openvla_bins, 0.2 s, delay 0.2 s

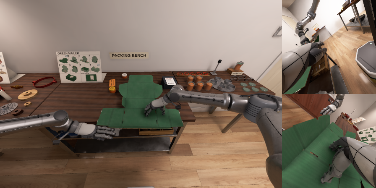R 101 147 726, -3 74 67, -100 -2 -3, 104, tips 9 -9 133, 25 112 135, 7 113 135, -12 114 131. L -261 280 620, 27 72 63, -96 21 18, 39, tips 31 -105 101, 29 -155 104, 5 -166 110, -19 -157 105. Base. Camera 1385, 0 -75 -66

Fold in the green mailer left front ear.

128 128 128 128 128 128 223 128 128 128 128 128 128 128 128 128 128 128 128 128 128 128 128 128 128 96 128 128 128 128 128 128 128 128 128 128 128 128 128 128 128
